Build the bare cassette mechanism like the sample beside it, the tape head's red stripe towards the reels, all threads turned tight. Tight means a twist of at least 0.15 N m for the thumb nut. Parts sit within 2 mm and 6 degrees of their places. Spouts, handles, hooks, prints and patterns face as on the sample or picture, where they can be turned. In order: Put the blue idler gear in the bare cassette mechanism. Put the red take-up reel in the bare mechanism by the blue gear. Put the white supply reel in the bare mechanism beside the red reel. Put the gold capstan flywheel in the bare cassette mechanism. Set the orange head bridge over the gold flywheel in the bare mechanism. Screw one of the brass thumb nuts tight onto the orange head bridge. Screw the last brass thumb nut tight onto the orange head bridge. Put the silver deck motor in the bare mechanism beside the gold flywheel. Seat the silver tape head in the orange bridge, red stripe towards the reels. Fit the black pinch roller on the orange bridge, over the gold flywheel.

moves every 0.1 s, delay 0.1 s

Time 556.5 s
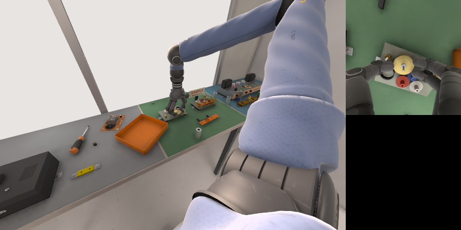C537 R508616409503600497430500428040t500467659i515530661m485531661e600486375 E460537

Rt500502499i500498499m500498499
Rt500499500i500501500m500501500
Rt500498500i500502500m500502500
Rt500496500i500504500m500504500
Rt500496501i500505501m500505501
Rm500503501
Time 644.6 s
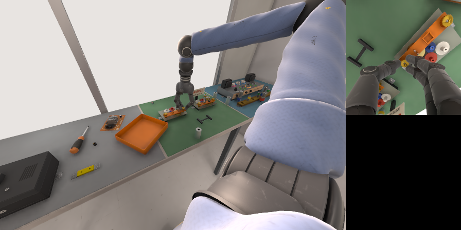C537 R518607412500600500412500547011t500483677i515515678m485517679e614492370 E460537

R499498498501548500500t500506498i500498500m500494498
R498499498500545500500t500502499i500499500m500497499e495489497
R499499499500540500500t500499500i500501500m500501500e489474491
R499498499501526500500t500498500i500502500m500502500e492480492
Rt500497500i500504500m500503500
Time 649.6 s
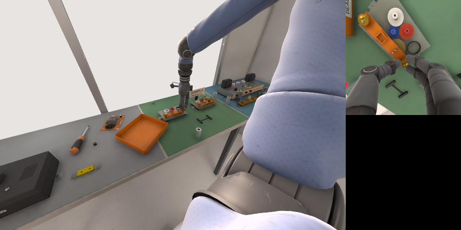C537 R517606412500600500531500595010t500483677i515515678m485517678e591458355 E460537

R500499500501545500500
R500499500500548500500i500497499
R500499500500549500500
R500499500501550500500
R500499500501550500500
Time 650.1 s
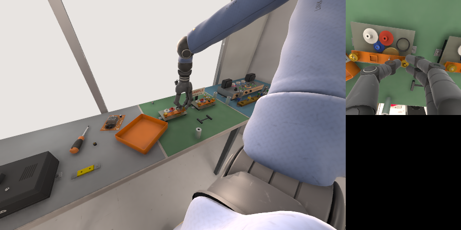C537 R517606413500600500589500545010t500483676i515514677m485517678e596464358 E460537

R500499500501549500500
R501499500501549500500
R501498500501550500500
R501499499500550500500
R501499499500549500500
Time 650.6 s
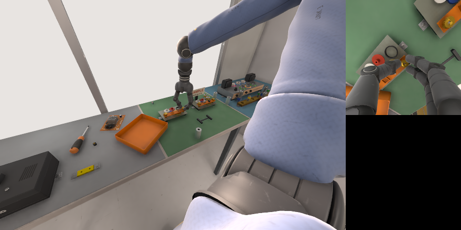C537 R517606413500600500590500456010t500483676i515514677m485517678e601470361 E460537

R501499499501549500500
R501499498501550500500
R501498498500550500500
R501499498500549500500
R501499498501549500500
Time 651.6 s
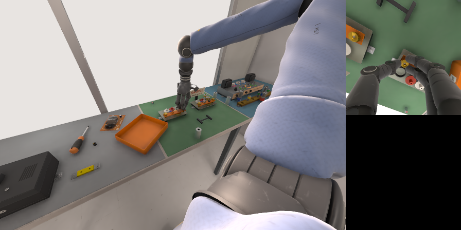C537 R518606413500600500434500425010t500483676i515514677m485517678e609482366 E460537

R500499497500550500500
R500498498500549501500
R499499498501548501500
R499499497501548500500
R499498498500547500500
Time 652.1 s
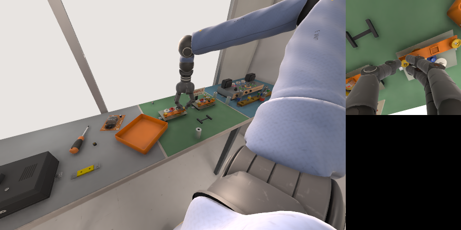C537 R518607412500600500400500506009t500484676i515514677m485517678e613487367 E460537

R499499498500547500500
R499499498500548500500
R499498499501548500500e504513506
R499499499501546500500t500505498i500498500m500496499e501504502
R499499499501543500500t500501500i500499500m500499500e496491497
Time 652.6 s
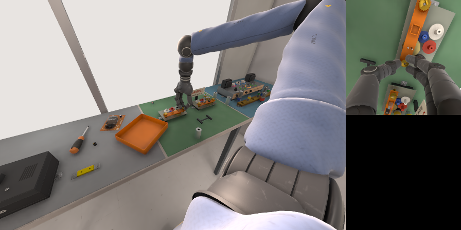C537 R518607412500600500441500581009t500484676i515514677m485517678e614491369 E460537

R499498499501534500500t500499500i500501500m500502500
R499499499500518500500t500498500i500503500m500503500
R500499499t500497500i500504500m500504500
hold
Rm500501500
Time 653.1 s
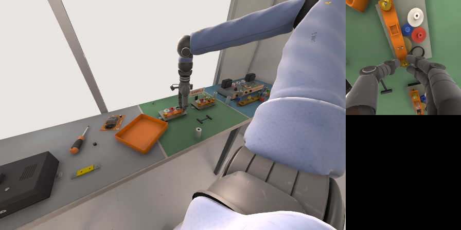C537 R517607412500600500485500599015t500481677i515517677m485520678e612488369 E460537

R500498498500494500500m500499500
R500498499500480500500t500499500i500501500
R501498499500466500500i500501500
R501497499500457500500i500501500
R501498499500453500500i500501500
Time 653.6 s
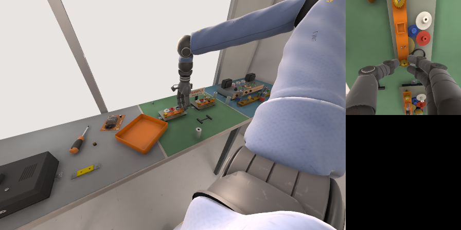C537 R518607412500600500459500591018t500479677i515519678m485520678e612487368 E460537

R501498499500452500500
R501498499500453500500
R500498499500453500500
R500498500500451500500i500501500
R500498500500450499500
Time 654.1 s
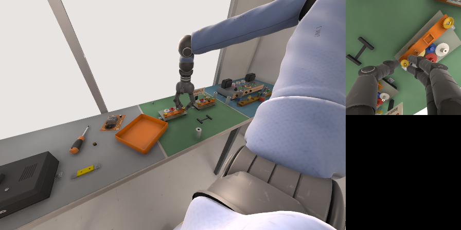C537 R518606412500600500404499527019t500478677i515520678m485520678e611483366 E460537

R500499500500451499500
R500499500499451499500
R500498500499451500500
R499498500500450500500
R499498499500450500500
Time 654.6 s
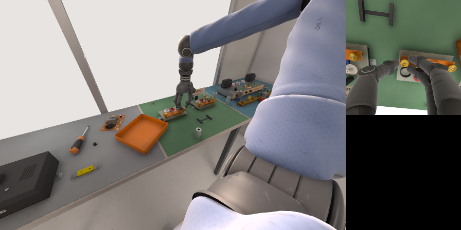C537 R518606413500600500420500440019t500478677i515521678m485520678e607477364 E460537

R499499499500451500500
R499499499500451500500
R498498499500450500500e490488496
R498498499500450500500
R498498499500451500500
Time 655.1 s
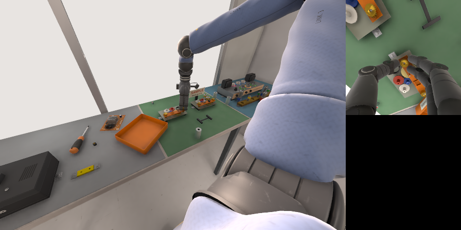C537 R518606413500600500499500400019t500478677i515521678m485520678e602471361 E460537

R499498499500451500500
R500499498500451500500
R499498498500450500500
R499498498500450500500
R499498498500451500500
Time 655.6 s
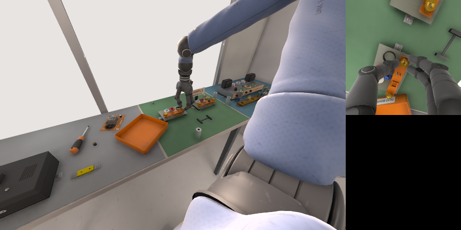C537 R517606413500600500579500439019t500478677i515521678m485520678e597465358 E460537

R499498497500451500500
R499498497500451499500
R499498498500450500500e485488496
R500499498499450500500
R501499497500451500500
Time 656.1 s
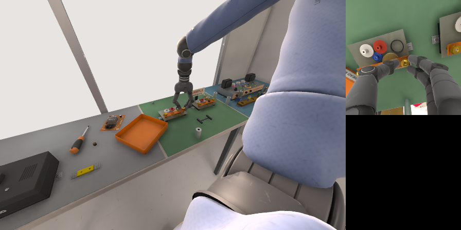C537 R517606413500600500597500526019t500478677i515521678m485520678e591458355 E460537

R501499497500451500500
R501498498500452500500t500506499i500496500m500495500e497499500
R500499498500456500500e518518510
R501500498500466500500t500506500i500496500m500495500e523523513
R501500499500482500500t500499500i500496500m500500499
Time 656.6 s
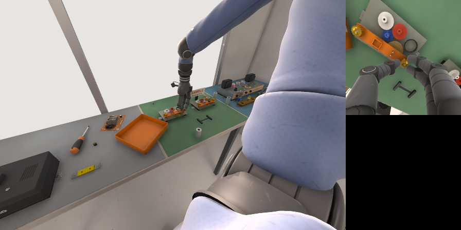C537 R517607412500600500542500591013t500482677i515518678m485518678e590457354 E460537

Rt500502499i500501500m500499500
Rt500506497i500499499m500498499
Rt500509497i500497499m500495499
R500499499500506500500i500495498m500494498
R499499499500521500500
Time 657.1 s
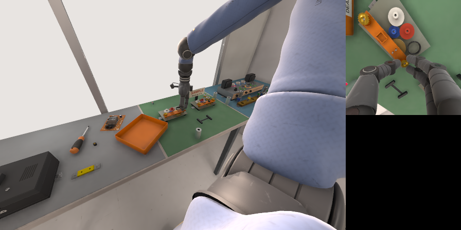C537 R517607412500600500526500596011t500483676i515517677m485517678e592459356 E460537

R499499500500535500500i500496499m500494498
R499499500500544500500
R499498500501548500500i500497499
R500499500501550500500
R500499500501550500500
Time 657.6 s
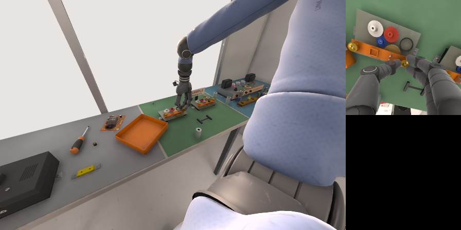C537 R517607412500600500578500562010t500483676i515516677m485517678e596463358 E460537

R500499501501550500500
R500499500501550501500
R501498500501549501500
R501499500500549500500
R501499500500550500500
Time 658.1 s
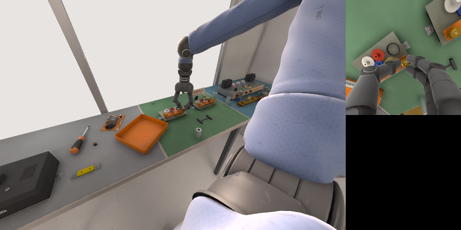C537 R517607413499600501597501476010t500483676i515516677m485516678e602470361 E460537

R501499499500550500500
R502499499500549500500
R502499499500549500500
R501499498501550500500
R502499498501550499500
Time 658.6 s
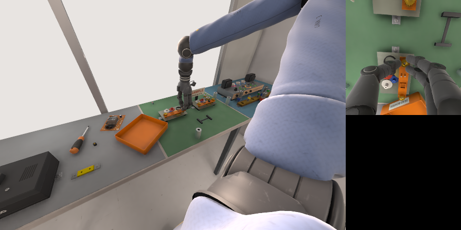C537 R518607414499600500540500408010t500483676i515516677m485516678e606476364 E460537

R501499498500549500500
R501499498500549500500
R502498497500550500500
R501498497500550500500
R501499497501549500500e507516506
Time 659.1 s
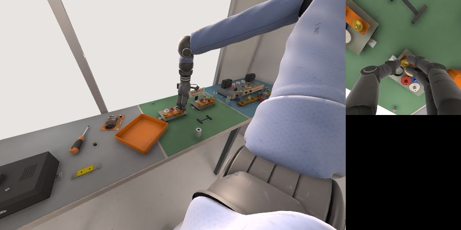C537 R518607413500600500451500413010t500483676i515515677m485516678e609482365 E460537

R500499497501549500500
R500499497500550500500
R500499497500549500500
R499499497500548500500
R499499497500548500500
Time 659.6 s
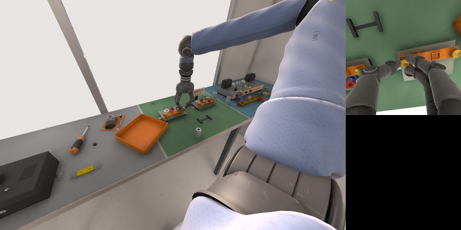C537 R518607413500600500401500486009t500484676i515515677m485516678e612487367 E460537

R499499497501548500500
R499499498501547500500
R499498498501547501500
R499498498500548501500
R499499498500547500500t500505498i500498500m500496499e499504503
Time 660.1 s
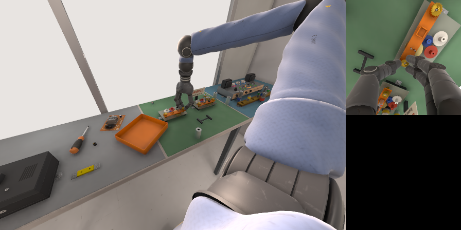C537 R518607412500600500426500567009t500484676i515515677m485516678e614491369 E460537

R498499499500543500500t500501500i500499500m500499500e495493499
R498499499501535500500t500499500i500501500m500501500
R499498499501520500500t500498500i500503500m500503500
R500499499t500497500i500504500m500504500
hold
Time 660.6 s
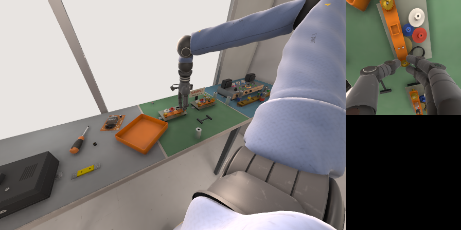C537 R518607412500600500485500599013t500482677i515516677m485518678e613489369 E460537

Ri500501500m500501500
R500498498500495500500t500499500
R500498498500481500500
R501498499500466500500t500499500i500501501
R501497499500458500500
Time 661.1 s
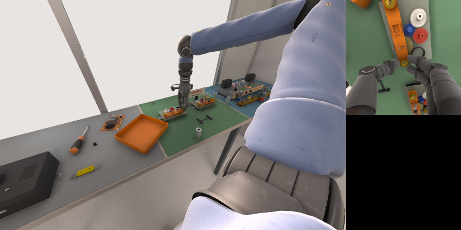C537 R518607412500600500474500596018t500479677i515519677m485520678e613489368 E460537

R501497499500454500500
R501498499500453500500
R501498500500452499500
R500498500500452499500
R500498500499452500500
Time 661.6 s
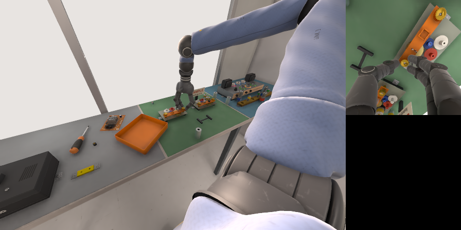C537 R518606412500600501411500545019t500478677i515520678m485520678e611485366 E460537

R500498500499451500500
R500498500500450500500
R500499499500450500500
R500499499500451499500
R499498500500451499500
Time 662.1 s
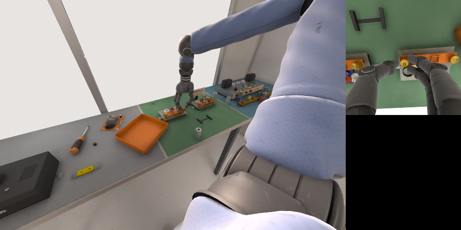C537 R518606413500600500410500457019t500478677i515520678m485520678e609480364 E460537

R498498500500451500500
R499499499500451500500
R499499499500450500500
R499498499500450500500
R498498499500451500500e490488496
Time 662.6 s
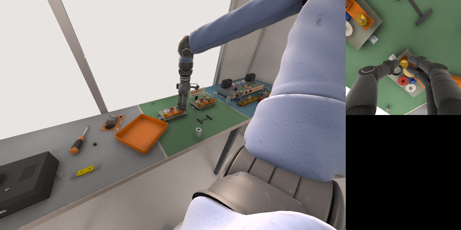C537 R518607413500600500479500402019t500478677i515520678m485520678e605474362 E460537

R499498499500451500500
R499498498500450500500
R499498498500450500500
R499499498500451500500
R499498498500451499500
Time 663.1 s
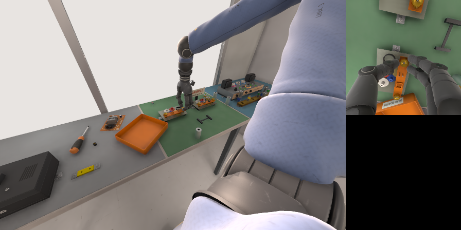C537 R517607413500600500565500424019t500478677i515520678m485520678e599467360 E460537

R499498498500450499500
R499498498499450500500
R499498498499451500500
R500499498500451500500
R500498497500451500500
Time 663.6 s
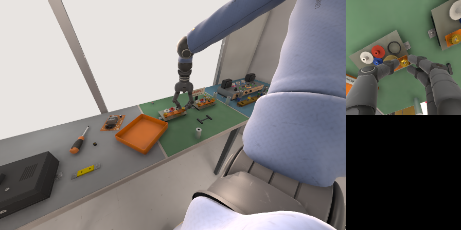C537 R517606413500600500600500506019t500478677i515520678m485520678e593461357 E460537

R500498497500451500500
R500498498500450500500e487490495
R500499498499451500500t500506500i500494500m500495500e493496499
R501500498499456500500e516516509
R501500498500465500500t500506500i500494500m500495500e524524513
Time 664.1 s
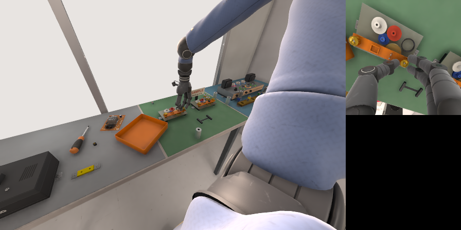C537 R517606412500600500556500583017t500480677i515519678m485519678e588455354 E460537

R502500499500481500500t500501500i500498500m500500499
R500500498500494500500t500505498i500498499m500498499
Rt500508496i500496498m500497499
Rt500510495i500494497m500494498
R500499499500505500500t500509497
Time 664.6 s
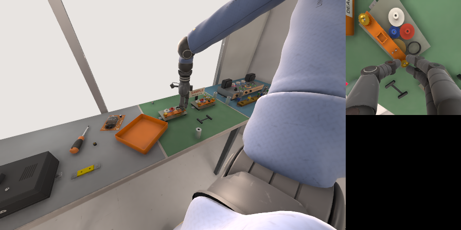C537 R517607412500600500526500596010t500483677i515515678m485517678e594460356 E460537

R500499499500519500500
R500499500500534500500
R500499500501544500500
R500499500501549500500
R500499500500551500500
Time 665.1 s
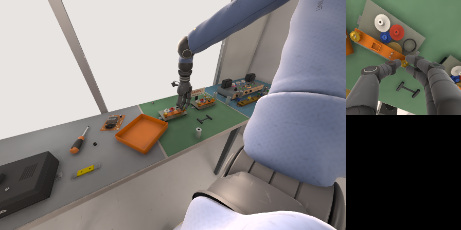C537 R517606412500600500563500577009t500484677i515514677m485517678e597463358 E460537

R500499500500551500500
R500500500501551500500
R501499500501550500500
R501499500500550500500
R501499499500550500500
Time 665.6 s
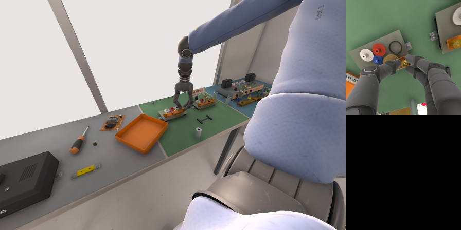C537 R517606413499600500600501496009t500484677i515514677m485517678e602470361 E460537

R501500499500550499500i500497499m500494498
R501500499500550499500t500505498i500499500m500496499
R501499498501550500500
R502499498501549500500
R502500498500549500500
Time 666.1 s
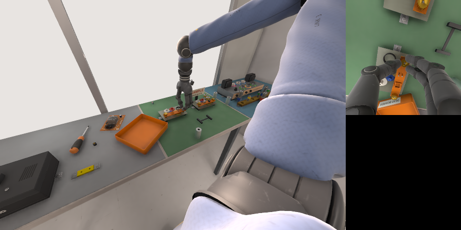C537 R517606414500600500557500418009t500484677i515514677m485517678e606476363 E460537

R501500498500550500500
R501499498501550500500
R501499498501549500500
R501499497500549500500
R501500497500550500500
